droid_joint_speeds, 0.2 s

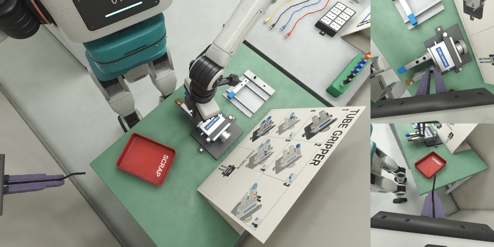R joints 77 91 -76 103 -58 76 -65, 404 -364 141, 16 55 -82, 96 -28 0, 4. L joints 121 16 -130 107 -66 56 157, 411 80 64, 0 0 -100, 100 -9 0, 13. Torso joints 358. Base. Camera 605 -102 703, -28 20 -94, 51 86 3

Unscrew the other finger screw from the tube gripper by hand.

[0.00, 0.00, 0.00, 0.00, 0.00, 0.00, 0.00, 1.00, -0.14, 0.11, 0.18, 0.01, -0.18, 0.16, -1.28, 0.90, 0.000, 0.000, 0.000, 0.00]
